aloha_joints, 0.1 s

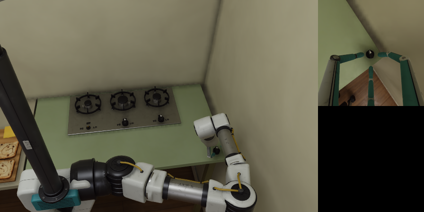R joints 80 119 -85 115 -111 68 -26, 292 -672 63, 22 -39 -89, -88 -48 0, 51, tips 0 -32 199, 27 16 199, -28 16 200. Torso joints 337. Base. Camera -443 -243 1227, 66 -12 -74, -15 -99 3
[1.401, 2.079, -1.490, 2.004, -1.943, 1.191, -0.461, 0.29, 0.000, -0.032, 0.199, 0.027, 0.016, 0.199, -0.028, 0.016, 0.200, 0.337, 0.000, 0.000, 0.000]

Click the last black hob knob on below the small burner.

[1.398, 2.062, -1.487, 1.974, -1.916, 1.206, -0.481, 0.29, 0.000, -0.032, 0.199, 0.027, 0.015, 0.199, -0.028, 0.016, 0.200, 0.337, 0.000, 0.000, 0.000]
